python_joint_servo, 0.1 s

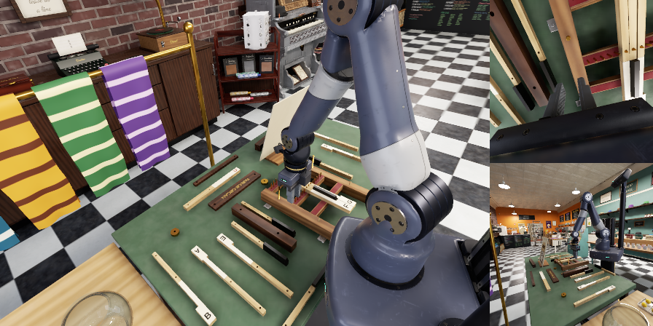R joints 38 34 120 -1 26 -12, 294 -183 111, -1 0 -100, -42 -91 1, 24. Torso joints 575. Base. Camera 224 410 712, 28 -74 -61, -95 -31 -6
arm.servo_j([0.660, 0.588, 2.100, -0.014, 0.457, -0.218])
arm.gripper.move(0.024)
torso.move(0.575)
base.move(0.000, 0.000, 0.000)

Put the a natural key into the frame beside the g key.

arm.servo_j([0.463, 0.636, 2.101, 0.003, 0.407, -0.037])
